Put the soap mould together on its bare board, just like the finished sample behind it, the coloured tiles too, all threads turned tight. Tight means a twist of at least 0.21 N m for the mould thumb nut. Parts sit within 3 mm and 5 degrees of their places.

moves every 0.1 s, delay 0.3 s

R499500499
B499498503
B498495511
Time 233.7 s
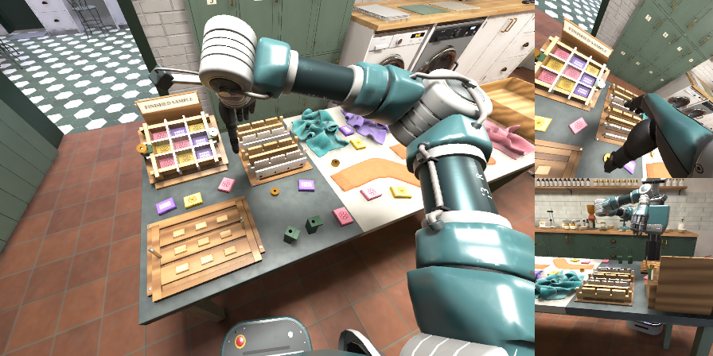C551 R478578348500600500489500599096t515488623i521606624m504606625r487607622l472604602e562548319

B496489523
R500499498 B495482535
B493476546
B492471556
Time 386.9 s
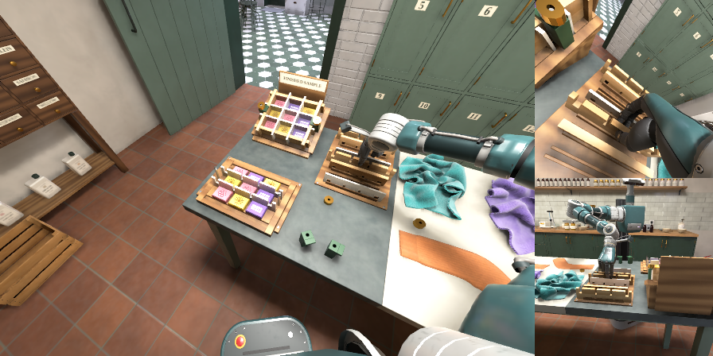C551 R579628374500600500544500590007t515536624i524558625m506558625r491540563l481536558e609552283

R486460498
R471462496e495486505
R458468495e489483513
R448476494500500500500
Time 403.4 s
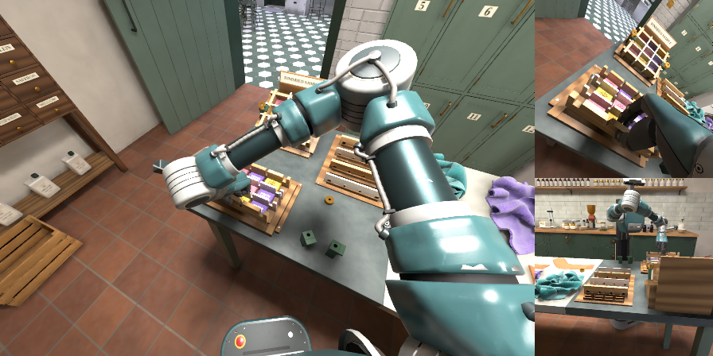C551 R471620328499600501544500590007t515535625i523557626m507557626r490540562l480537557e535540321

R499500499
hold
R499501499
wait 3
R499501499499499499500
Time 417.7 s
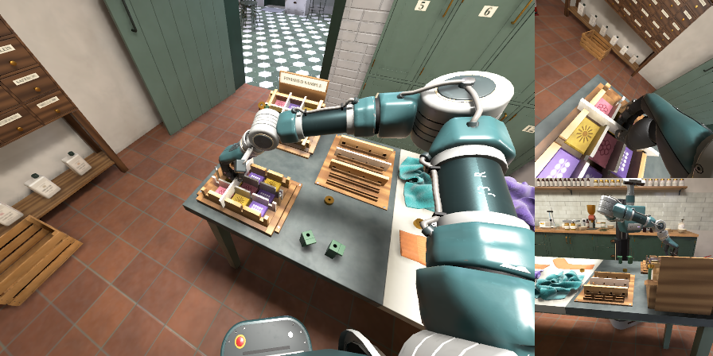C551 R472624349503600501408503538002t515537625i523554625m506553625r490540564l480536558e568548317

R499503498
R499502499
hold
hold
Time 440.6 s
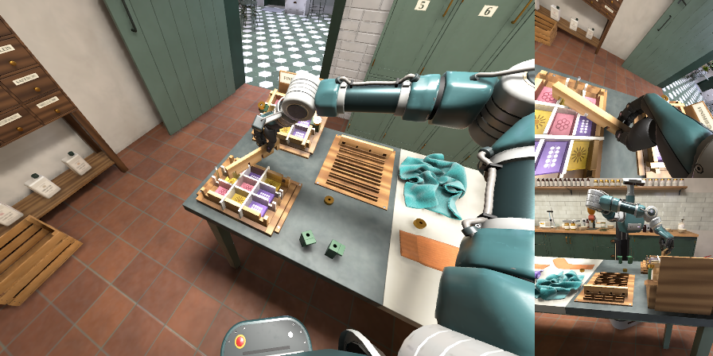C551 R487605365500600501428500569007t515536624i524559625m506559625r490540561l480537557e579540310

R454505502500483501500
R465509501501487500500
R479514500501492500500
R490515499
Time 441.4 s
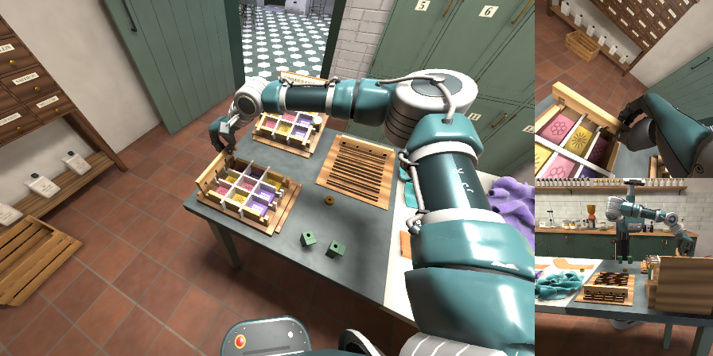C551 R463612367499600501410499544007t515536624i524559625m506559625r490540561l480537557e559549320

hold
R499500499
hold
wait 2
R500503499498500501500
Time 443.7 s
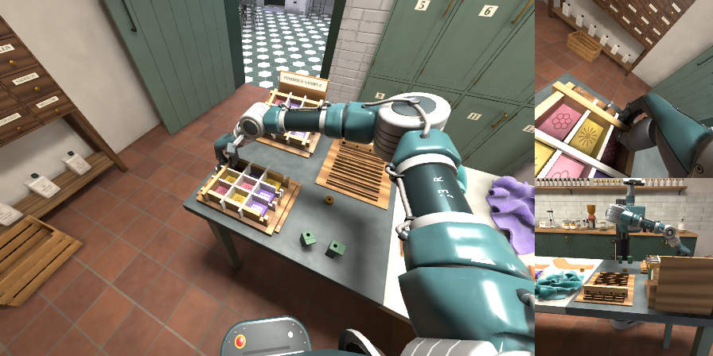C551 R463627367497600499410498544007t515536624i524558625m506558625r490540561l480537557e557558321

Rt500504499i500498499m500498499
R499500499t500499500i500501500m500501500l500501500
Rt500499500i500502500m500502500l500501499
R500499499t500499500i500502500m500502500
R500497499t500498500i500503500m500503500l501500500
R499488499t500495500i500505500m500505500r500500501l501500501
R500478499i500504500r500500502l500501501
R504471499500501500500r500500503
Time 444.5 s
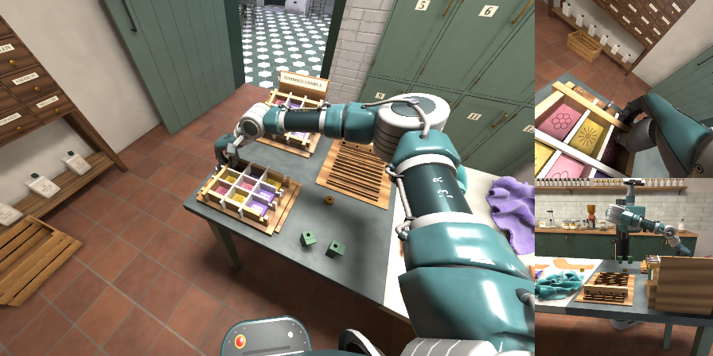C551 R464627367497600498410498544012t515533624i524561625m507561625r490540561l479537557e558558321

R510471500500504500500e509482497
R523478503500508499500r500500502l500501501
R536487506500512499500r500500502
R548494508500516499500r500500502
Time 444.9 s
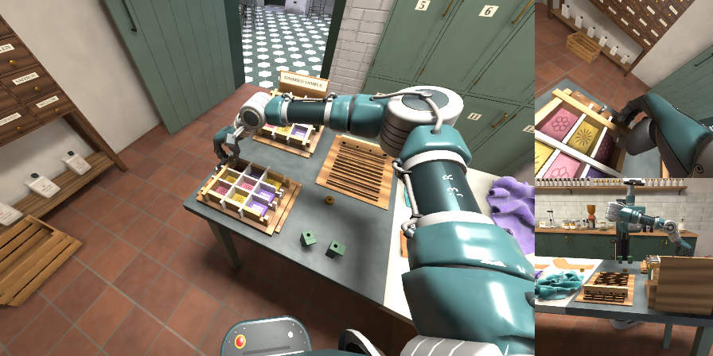C551 R465617367497600499411498546021t515529624i524565625m507565625r490540564l479538558e560552320

R553495509500518500500l500501501e537490483
R555495509500518500500e535490482
R555496509500518499500e533492481
R555497509500519499500e531496481
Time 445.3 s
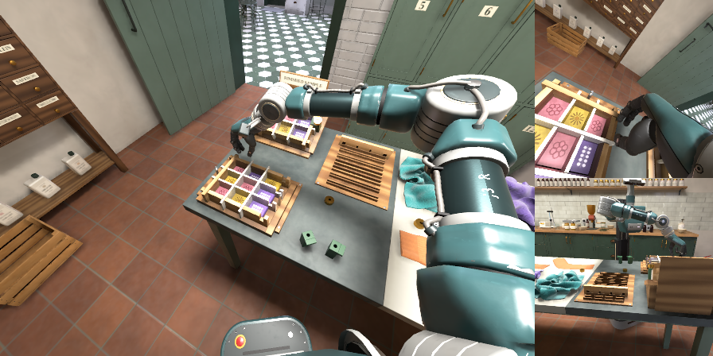C551 R483613371497600499422499563021t515529624i524565625m507565625r490540566l479538559e573547315

R555498509500519499500e530499480
R555498509500519499500e527498480
R555498509500518499500
R555498509500518499500
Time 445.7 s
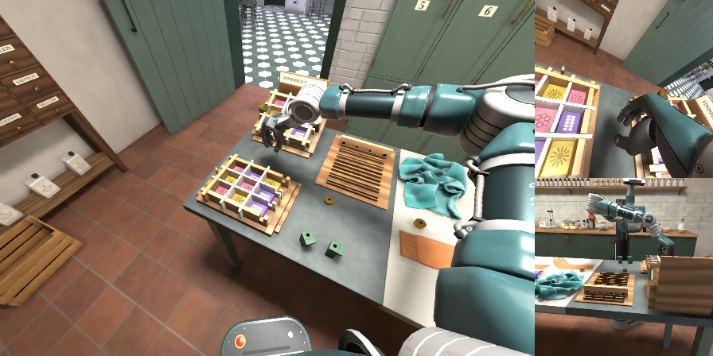C551 R509612376497600500444499583021t515529624i524565625m507565625r490540566l479539559e586545307

R556500509500519499500
R555501510500519499500e518502483
R555502510500518498500e515502485
R555503509500518498500e513502486
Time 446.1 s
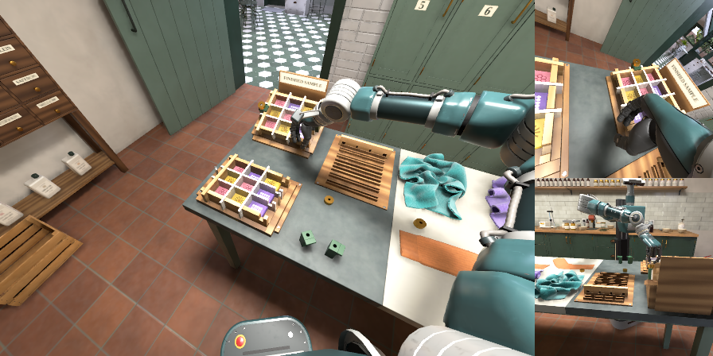C551 R529612379498600500464499593021t515529624i524565625m507565625r490540566l479539559e596546299

R555504509500519499500e512505487
R555505509500519499500e510505489
R555506509500518499500e509506490
R554507509500518499500e506504493
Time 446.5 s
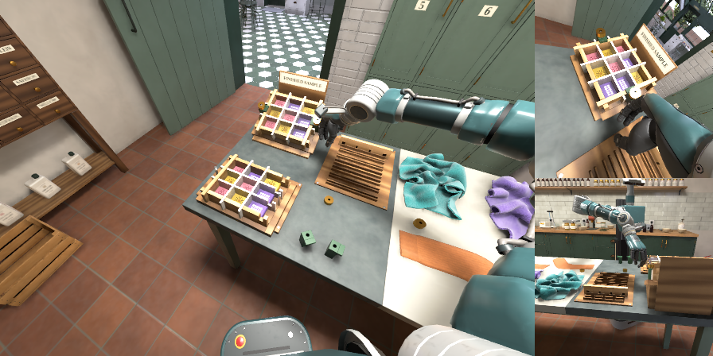C551 R551613384499600500490500599021t515529624i524565625m507565625r490540566l479539559e602546292

R554508509500518499500
R554507509500519499500
R554508509500518499500
R550508508500517499500
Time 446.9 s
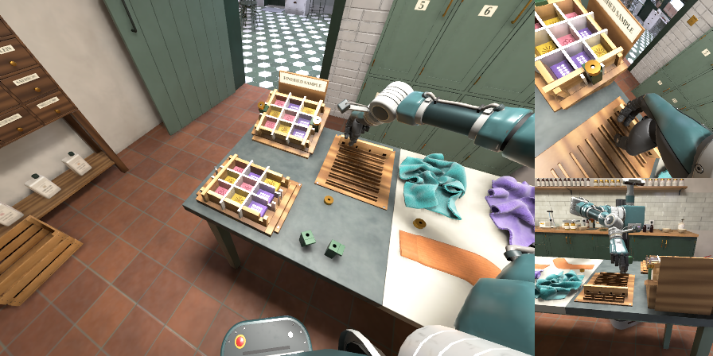C551 R577617389499600500518500598021t515529624i524565625m507565625r490540566l479539559e604548289

R544509507500515499500e496503505
R532510505501511499500
R519509503501507499500
R508507500
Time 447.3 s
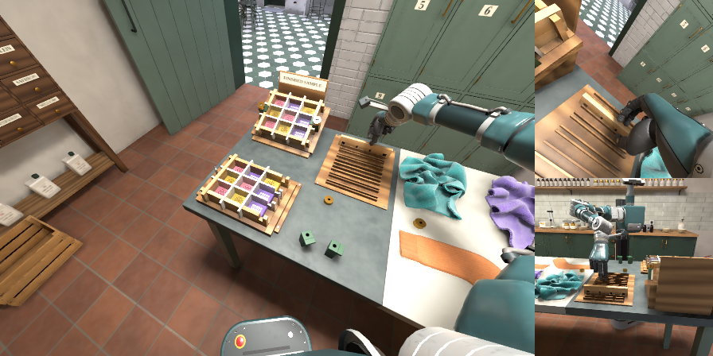C551 R597621393500600499540501592021t515529624i524565625m507565625r490540566l479539559e604551290

R502503500
R500501499
hold
hold
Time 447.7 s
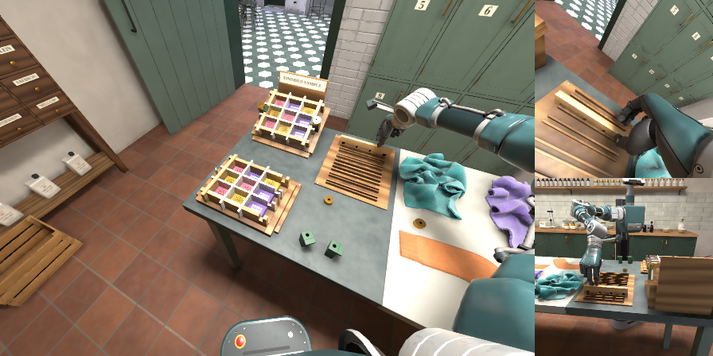C551 R600624394500600500544500590021t515529624i524565625m507565625r490540566l479539559e603552291

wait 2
R501503498
R503507497500501500500
R503511497
R501512498
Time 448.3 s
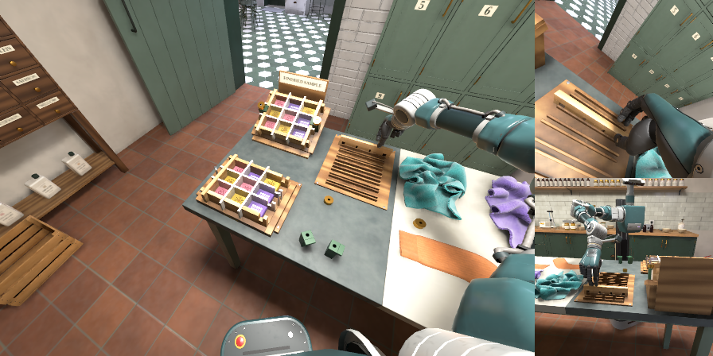C551 R600624393500600500544500590021t515529624i524565625m507565625r490540566l479539559e603552291

R499511499
R499507499
hold
R499500498
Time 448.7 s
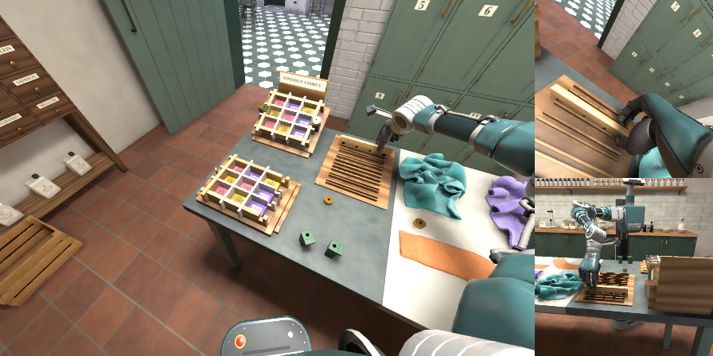C551 R602629393500600500545500589021t515529624i524565625m507565625r490540566l479539559e603554292

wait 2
R499500499t500503500i499498500m500497500
Rt500505500i499496500m500495500
R498500499t500505500
Rt500505500i500496500m500495500
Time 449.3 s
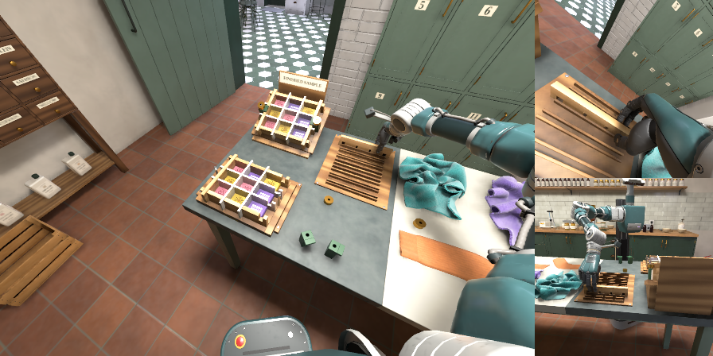C551 R602630393500600500545500589021t515529624i524565625m507565625r490540566l479539559e603555292

Rt500505500i500496500m500495500
Rt500505500i500496500m500495500
Rt500500499i500496500m500500499
Rt501504499i500499500m500498499
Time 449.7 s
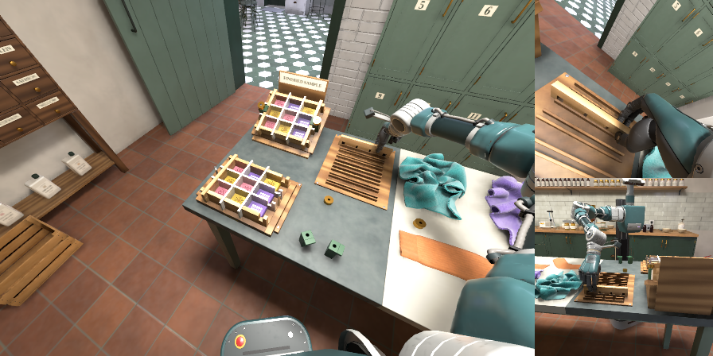C551 R601630393500600500545500589010t515534625i523560625m507559626r490540566l479539559e603555292

Rt501510497i500498499m499495498r500500499l500500499
Rt502516495i499496498m499493497r500500497l501500497
Rt502517495i499494498m499492497
Ri499494498l502498499
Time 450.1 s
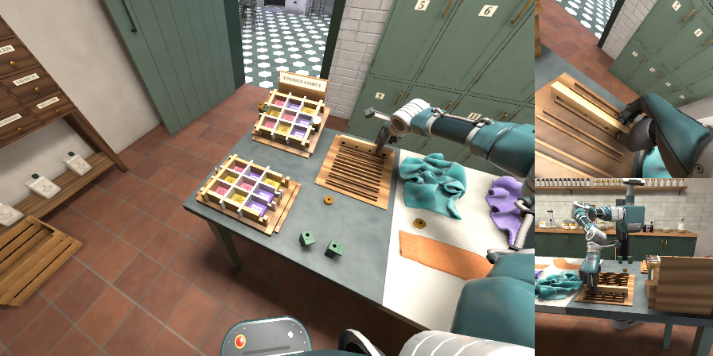C551 R601630393500600500545500589009t515534625i524558626m507558625r490540566l479539559e603555292

Rl501498499
Rt501515495
Rm500491496l501499500
hold
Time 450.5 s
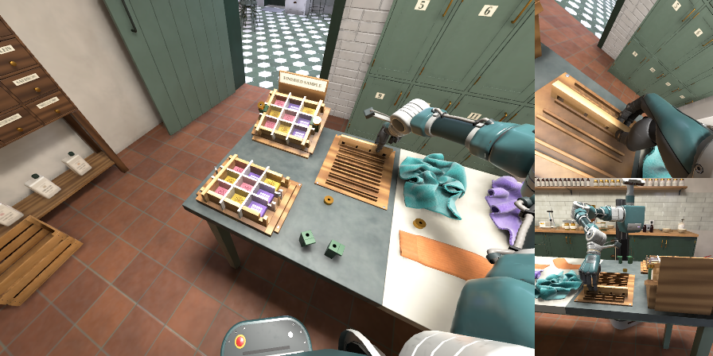C551 R601630393500600500545500589007t515536625i524558625m506558626r490540563l480537557e603555292

Rl501499501
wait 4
R499488498
R498476498500499500500
R492469496500496500500
R484470491500493500500
R472476486500488500500e508489487
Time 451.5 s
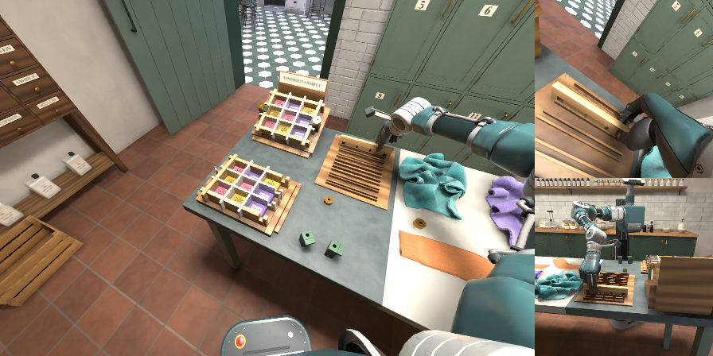C551 R601626393500600500544500590007t515536625i524558625m507558626r490540563l480536558e604553291

R463481482500483500500
R457485479500480500500
R456486478500480500500
R455486477500480500500
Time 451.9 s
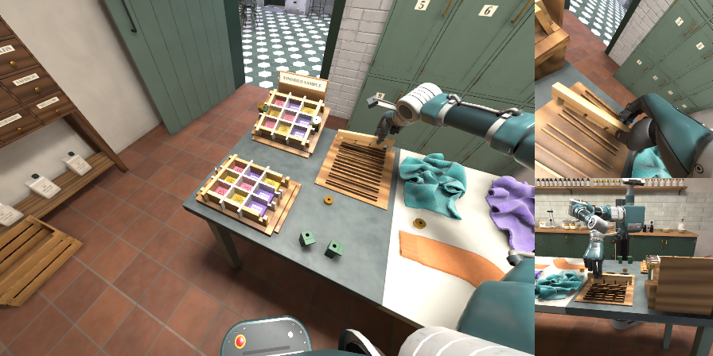C551 R590616387501600500526500596007t515536625i524558625m507558626r490540563l480536558e607549286

R455487478500480501500
R456487478500479501500e503497494
R456489478499479501500e502497496
R455489478499479500500e500496499
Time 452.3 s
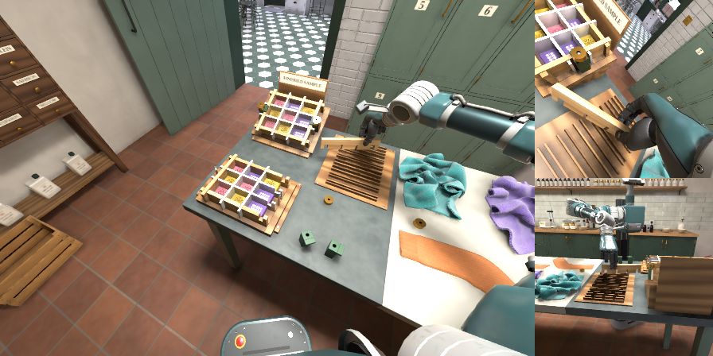C551 R574611380501600501502499600007t515536625i524558625m507558626r490540563l480536558e610549281

R455490478500480500500e499497501
R455490478500480501500e499497501
R456490478500480501500e498497503
R456491478500479501500e496497506
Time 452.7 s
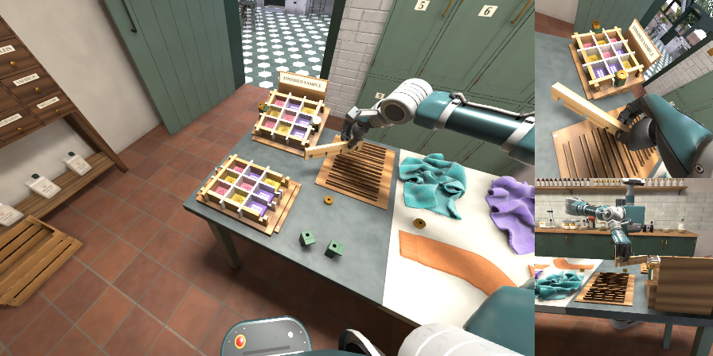C551 R557607371502600501473500596007t515536625i524558625m507558626r490540563l480536558e611547280

R455492478500479500500e495497508
R456495478499480500500e493495510
R456497478499480500500
R456500478500480501500
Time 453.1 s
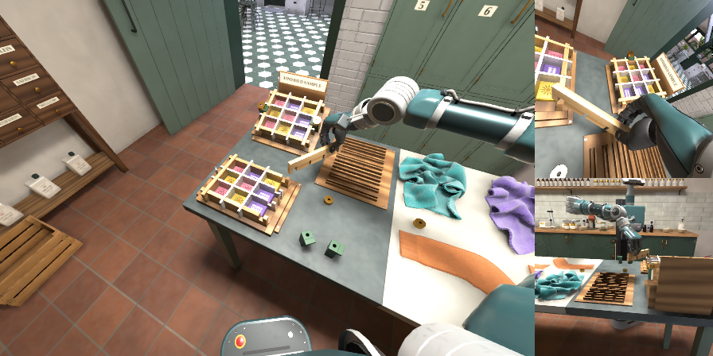C551 R539604363501600502447499585007t515536625i524558625m507558626r490540563l480536558e609546282

R456502477500479501500
R456504477500479501500
R457505479500480501500e485498519
R464510482500484501500
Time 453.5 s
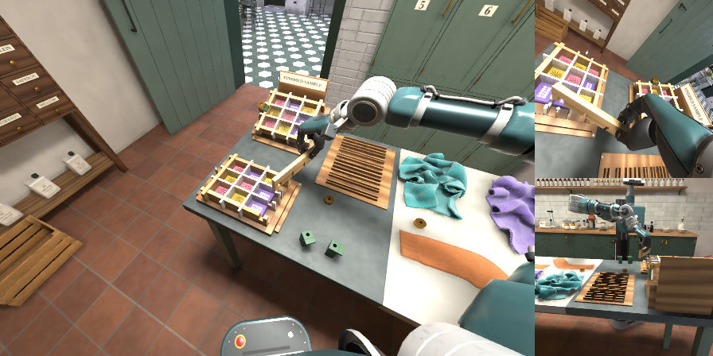C551 R522603354501600501425500566007t515536625i524558625m507558626r490540563l480536558e605544288

R473514486500488500500
R485518491500493500500
R493518495
R498513498
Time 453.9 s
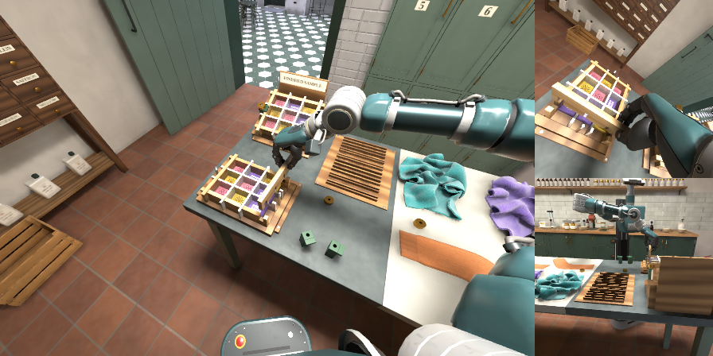C551 R507608347500600502412499547007t515536625i524558625m507558626r490540563l480536558e599545295

R499505499
R499501499
hold
hold
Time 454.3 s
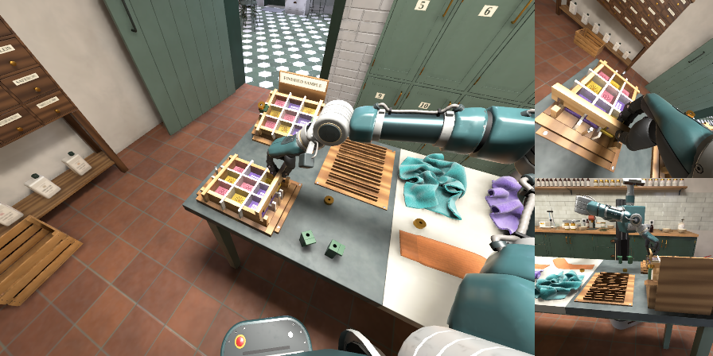C551 R506613346500600502411499545007t515536625i524558625m507558626r490540563l480536558e598547297

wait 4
R501501499498499503500
R502502500497499506500
R503505500
R501508499499500502500
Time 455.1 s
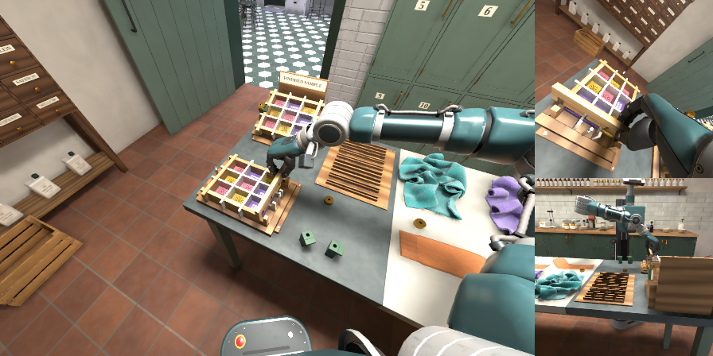C551 R506613346500600502411499545007t515536625i524558625m507558626r490540563l480536558e598547297

R499512499
R498513499
R499513498
R499512498e498501502
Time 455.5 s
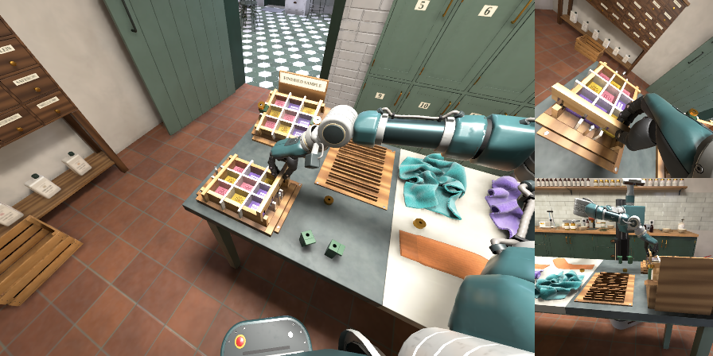C551 R506616346494600499410496544007t515536625i524558625m507558626r490540563l480536558e600550296

R499511499e497501503
R499510499
R499509499
R499510498
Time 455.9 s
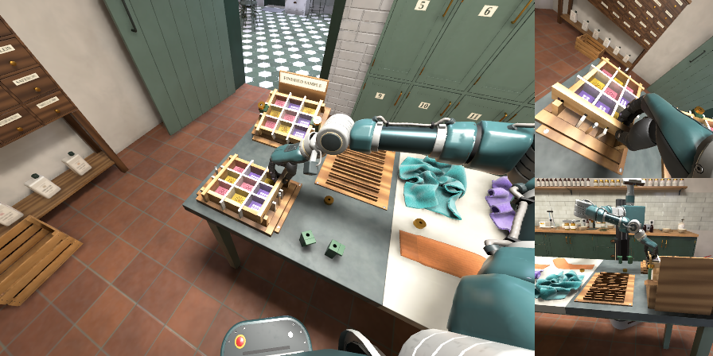C551 R506621346494600498410496544007t515536625i524558625m507558626r490540563l480536558e599551297

R499508499
R499505499
R499503499
hold
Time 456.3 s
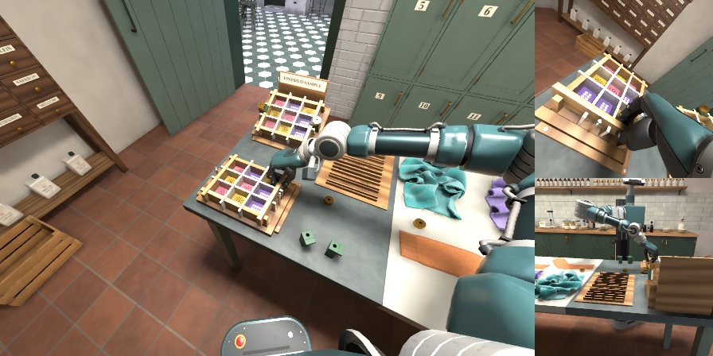C551 R506626346494600498410496544007t515536625i524558625m507558626r490540563l480536558e598553297

hold
hold
Rt501511496i499495498m499493497l500499501
Rt500504499i500498499m500498499l500500501
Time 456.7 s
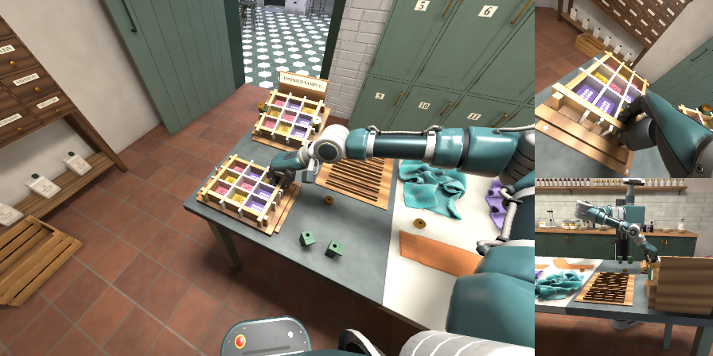C551 R506627346494600499410496544008t515535625i524559625m507558626r490540563l480536558e598554298

Rt500499500i500501500m500501500l500501500
R500498499t500499500i500502500l500501499
Rt500498500i500502500m500502500
R499496499t500498500i500503500m500502500
R499486499t500495500i500505500m500506500r500500501l500500501
R499474499r500500502l500501501
R499470498m499503499
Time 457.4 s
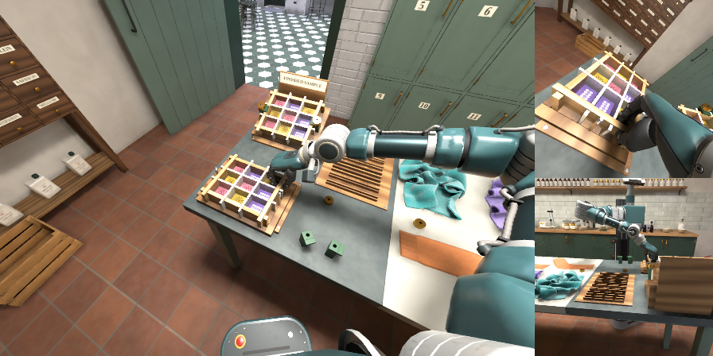C551 R506626346494600498410496544012t515533625i524561625m507560626r490540563l479536557e598553297

R498474498r500500502
R498484499l500501500
hold
Rl500501501
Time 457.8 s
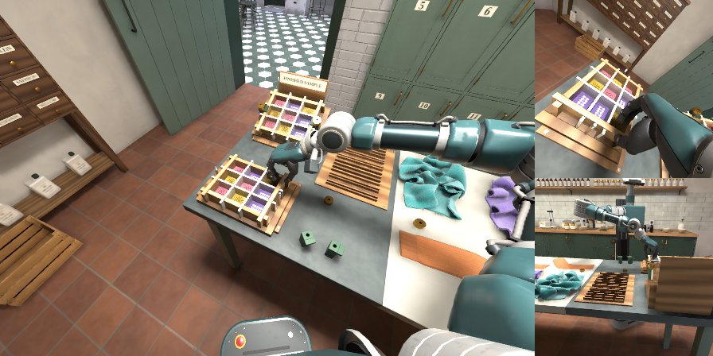C551 R506616346494600499410495544021t515529625i524565625m506565625r490540565l479537558e600550296

hold
Rl500501501
B500502500
B500511500
B499524500
B499538500
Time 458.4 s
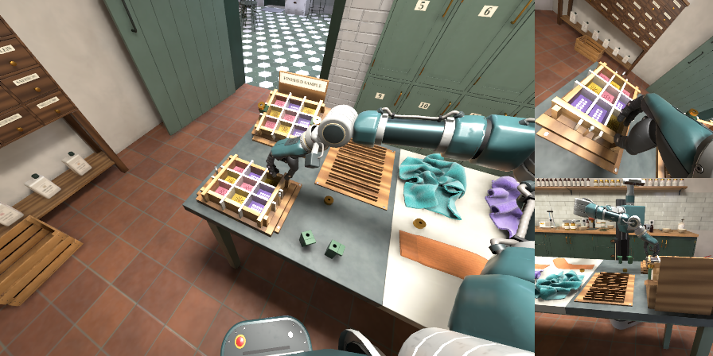C551 R506615346494600499410496544021t515529625i524565625m506565625r490540566l479539559e600550296

B498549500
B498558499
B498564499
B498568499
